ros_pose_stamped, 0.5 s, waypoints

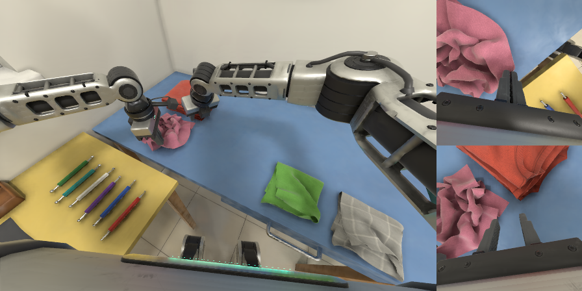R 543 123 863, 38 26 -89, 54 -84 -1, 37. L 417 234 851, 5 -4 -100, -99 -17 -4, 2. Base. Head 5 52. Camera 115 6 1234, 61 5 -79, 9 -100 0
right_pose: {position: {x: 0.5425, y: 0.1228, z: 0.8631}, orientation: {x: -0.933, y: -0.273, z: -0.224, w: 0.072}}
right_gripper: {position: 0.0369}
left_pose: {position: {x: 0.4166, y: 0.2339, z: 0.8514}, orientation: {x: -0.763, y: 0.645, z: -0.031, w: 0.001}}
left_gripper: {position: 0.0018}
base: {forward: 0.0000, left: 0.0000, turn_left: 0.000}
head: {pan: 0.086, tilt: 0.908}

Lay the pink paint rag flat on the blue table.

right_pose: {position: {x: 0.5833, y: 0.1508, z: 0.8403}, orientation: {x: -0.938, y: -0.248, z: -0.230, w: 0.080}}
left_pose: {position: {x: 0.4086, y: 0.2397, z: 0.8669}, orientation: {x: -0.832, y: 0.552, z: -0.043, w: 0.000}}
left_gripper: {position: 0.0000}
base: {forward: -0.0002, left: -0.0001, turn_left: 0.000}
